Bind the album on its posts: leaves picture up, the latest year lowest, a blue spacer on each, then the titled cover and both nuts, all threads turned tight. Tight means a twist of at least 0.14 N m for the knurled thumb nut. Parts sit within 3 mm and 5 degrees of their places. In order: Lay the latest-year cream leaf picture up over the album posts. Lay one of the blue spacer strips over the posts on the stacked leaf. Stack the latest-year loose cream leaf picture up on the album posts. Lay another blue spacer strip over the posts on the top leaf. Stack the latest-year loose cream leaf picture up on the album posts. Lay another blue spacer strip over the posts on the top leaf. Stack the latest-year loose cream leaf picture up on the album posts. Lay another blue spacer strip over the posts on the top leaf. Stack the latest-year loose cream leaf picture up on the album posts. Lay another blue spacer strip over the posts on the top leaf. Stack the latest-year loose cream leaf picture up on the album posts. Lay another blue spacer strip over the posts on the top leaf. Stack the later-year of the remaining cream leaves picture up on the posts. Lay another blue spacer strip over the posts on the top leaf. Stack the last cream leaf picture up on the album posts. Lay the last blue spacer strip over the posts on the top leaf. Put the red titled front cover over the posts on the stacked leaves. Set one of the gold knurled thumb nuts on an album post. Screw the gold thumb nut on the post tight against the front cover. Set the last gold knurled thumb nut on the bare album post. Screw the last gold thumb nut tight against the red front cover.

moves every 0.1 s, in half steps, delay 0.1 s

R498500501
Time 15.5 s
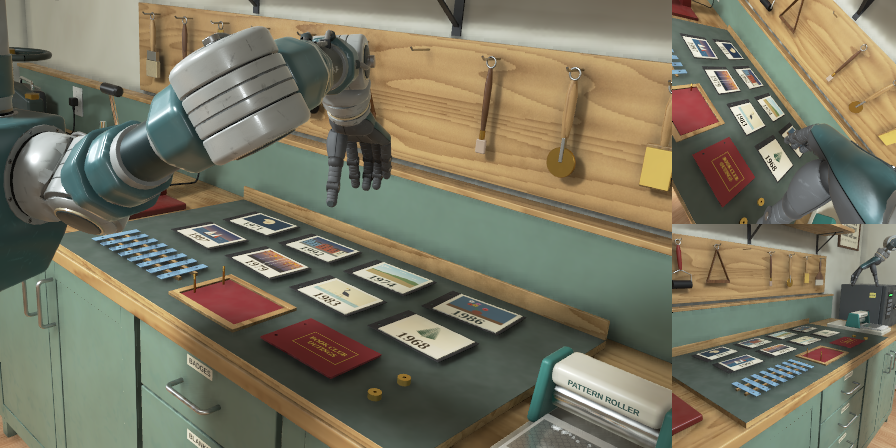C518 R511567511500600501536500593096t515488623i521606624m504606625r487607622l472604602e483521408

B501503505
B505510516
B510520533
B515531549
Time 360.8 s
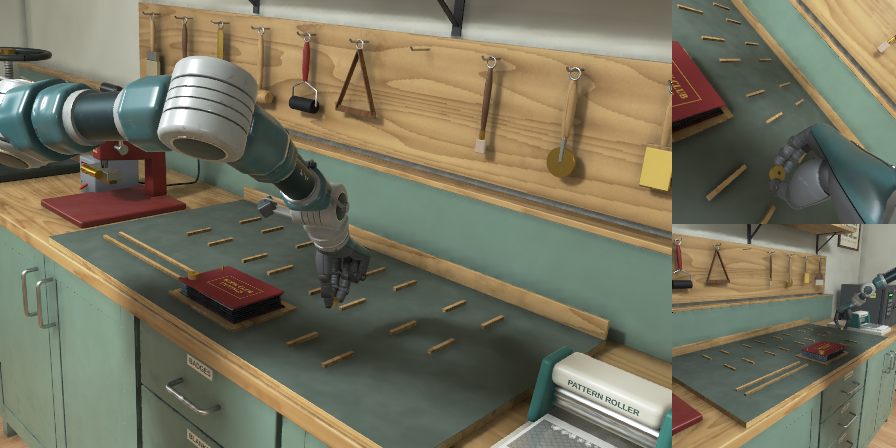C518 R508622539501600501541499591014t516531625i523561625m506559625r490543556l478542551e469532452

R393500604500480500500
R393500604500480500500
R393498604502480499500
R394498603502480501500
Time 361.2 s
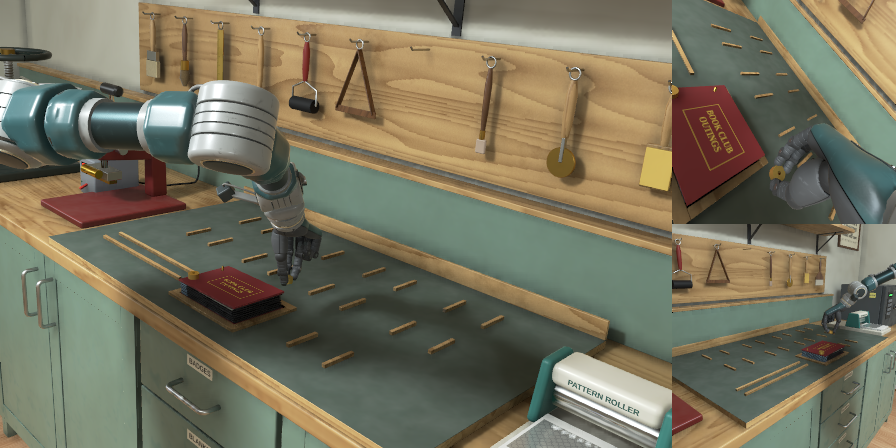C518 R484622563501600501525498597014t516531625i523561625m506559625r490543556l478542551e477542466

R396498601500480500500
R401500595500480500500
R417500580502484499500
R436502560502486499500e506532565
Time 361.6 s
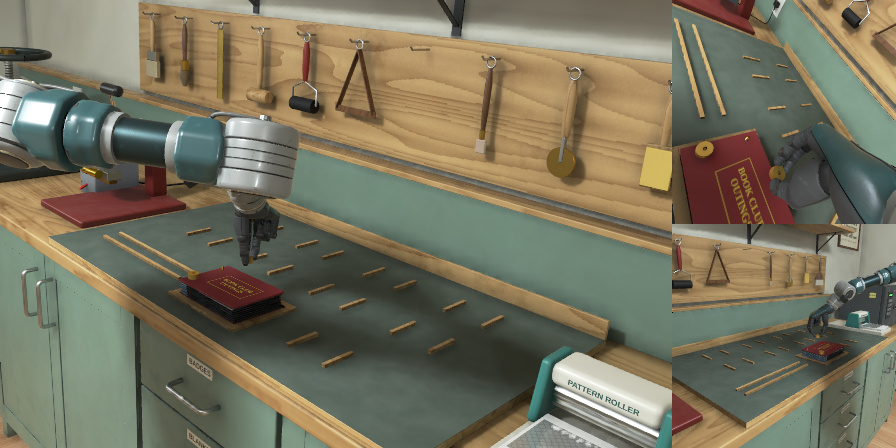C518 R464623584500600502512498599014t516531625i523561625m506559625r490543556l478542551e481555483

R457502537
R473504522500496500500
R486508510500498500500
R495508504
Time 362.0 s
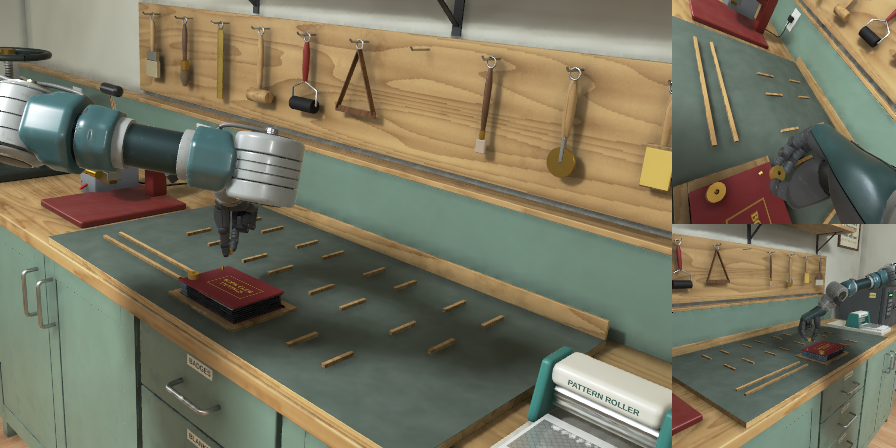C518 R457623592500600502507498600014t516531625i523561625m506559625r490543556l478542551e482557490

hold
hold
hold
hold
hold
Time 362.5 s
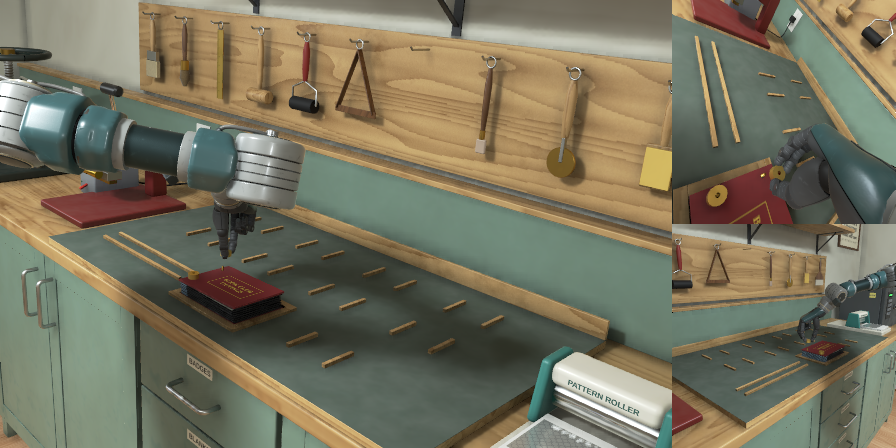C518 R456624592500600502506498600014t516531625i523561625m506559625r490543556l478542551e482558491

hold
R497498497
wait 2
R498500499
R491510498
R483520499
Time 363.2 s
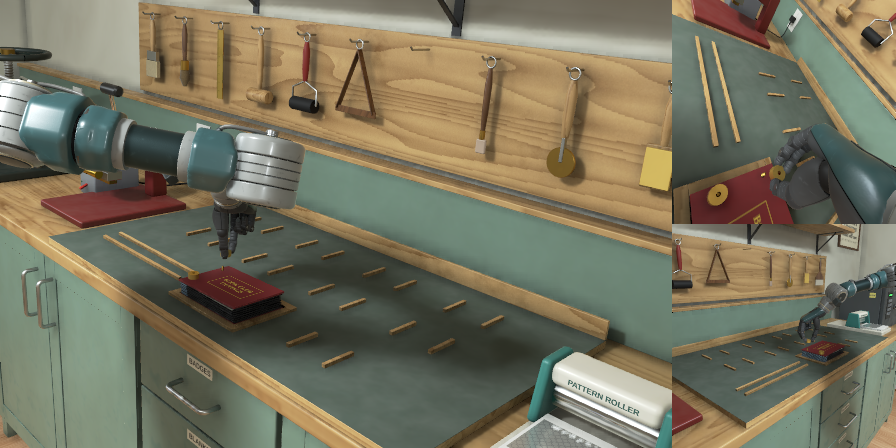C518 R456624592500600502506498600014t516531625i523561625m506559625r490543556l478542551e482558490

R483524499
R489520499500502500500
R496512499
R498508501
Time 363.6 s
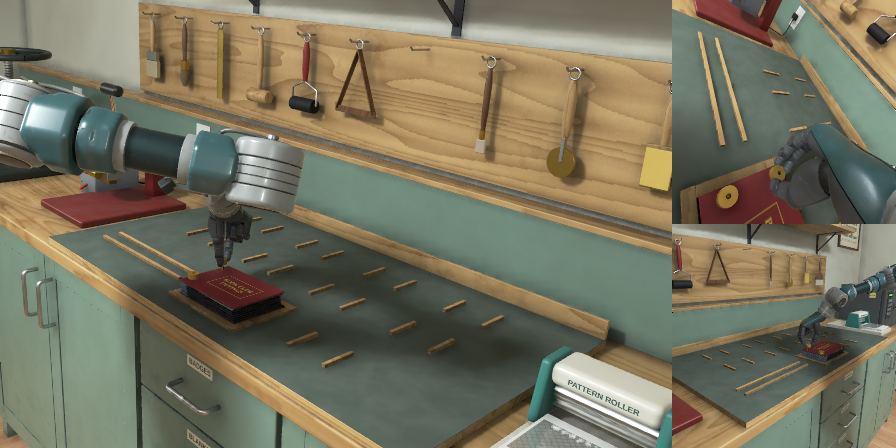C518 R454629592500600502507498600014t516531625i523561625m506559625r490543556l478542551e481560492

R501506502
R501506502
R500506500
R498506499
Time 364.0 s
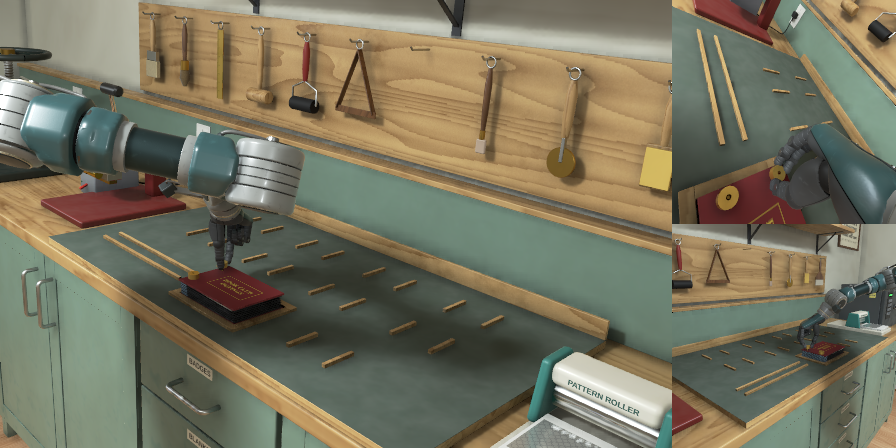C518 R454631593500600502507498600014t516531625i523561625m506559625r490543556l478542551e481560492

R498508499t500512497m499494498
R499510498t500514496m499494497
Rt500516495i499493498m500494497
Rt500517495
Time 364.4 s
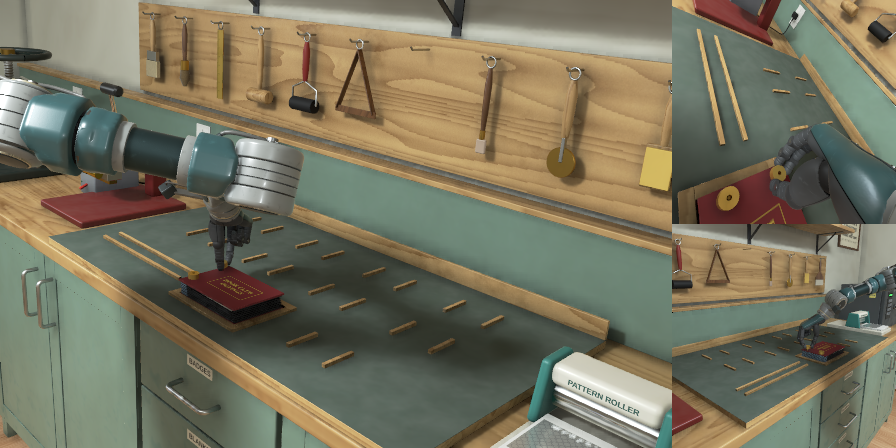C518 R454631593500600503507497600013t516531625i523560625m506558624r490543556l478542551e481561493

R499508498498500501500m500493498
Ri499493498
hold
hold
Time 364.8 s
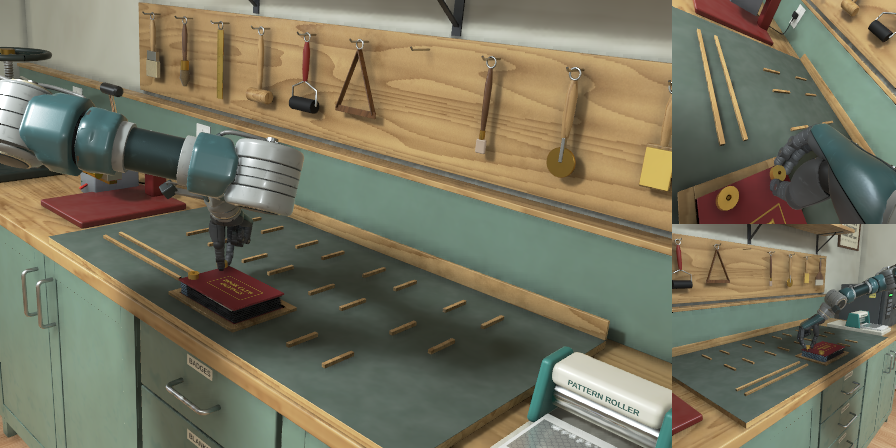C518 R454631593500600502507498600013t515531625i523560625m506557624r490543556l478542551e481561493

R499504498
R499502498
Rt500515495m500495497
Ri499494498
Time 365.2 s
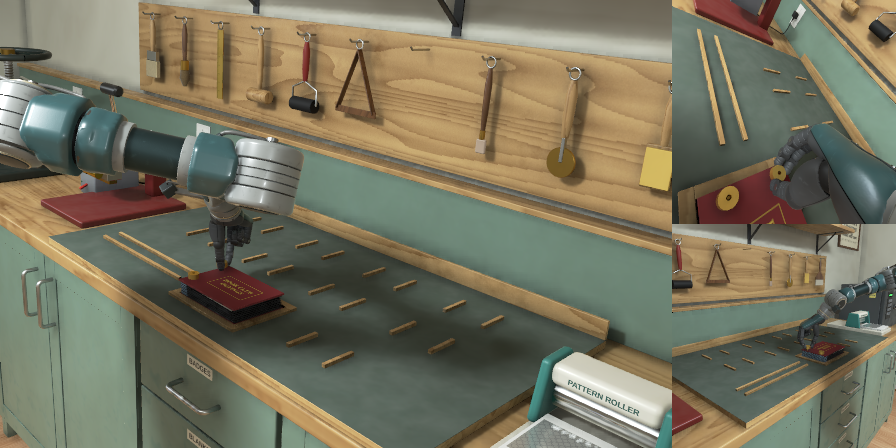C518 R454631593500600502507498600013t515531625i523560625m506557624r490543556l478542551e481561493

R500502500t500514496m500495498
hold
R498498499t501511497i499494498
R497500497t501512497
